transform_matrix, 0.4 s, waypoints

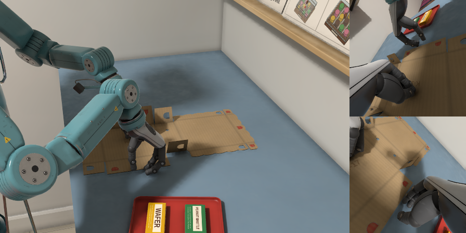R 458 -161 819, -29 1 -96, 95 -4 -29, 20, tips 15 29 124, 21 63 125, 4 64 125. L 458 14 815, 0 -1 -100, -65 76 -1, 0, tips 13 -44 123, 21 -48 125, 5 -48 124. Base. Camera 291 -1071 1475, 24 84 -48, 96 -27 0
right matrix: 0.044 0.955 -0.295 0.458 0.999 -0.043 0.011 -0.161 -0.002 -0.295 -0.956 0.819; gripper: 0.020; thumb: 0.015 0.029 0.124; index: 0.021 0.063 0.125; middle: 0.004 0.064 0.125
left matrix: -0.762 -0.648 0.004 0.458 -0.648 0.762 -0.008 0.014 0.002 -0.009 -1.000 0.815; gripper: 0.000; thumb: 0.013 -0.044 0.123; index: 0.021 -0.048 0.125; middle: 0.005 -0.048 0.124
base: 0.000 0.000 0.000

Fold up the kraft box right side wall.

right matrix: 0.044 0.954 -0.296 0.459 0.999 -0.042 0.010 -0.152 -0.003 -0.296 -0.955 0.818; thumb: 0.014 0.028 0.124; index: 0.021 0.064 0.125; middle: 0.003 0.065 0.126
left matrix: -0.762 -0.648 0.001 0.457 -0.648 0.762 -0.004 0.014 0.002 -0.003 -1.000 0.809; thumb: 0.019 -0.071 0.110; index: 0.019 -0.030 0.115; middle: 0.005 -0.040 0.119
